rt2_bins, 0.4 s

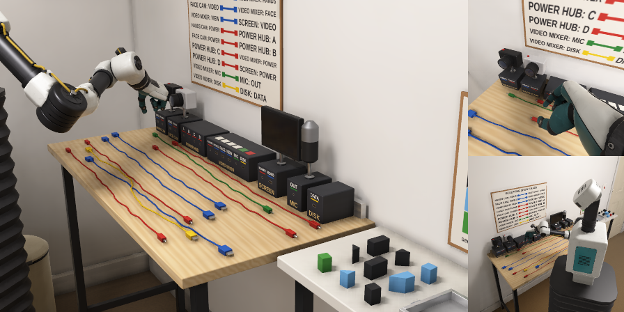R 475 -389 146, 29 40 -87, 81 -58 0, 12, tips 15 28 124, 15 65 125, 6 43 74, -10 40 66, -22 39 60. Base. Camera -1143 -1429 600, 86 40 -31, 41 -91 -3

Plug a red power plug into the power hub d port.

0 136 122 94 130 127 129 222 128 128 128 128 128 128 128 128 128 128 128 128 128 128 128 128 128 128
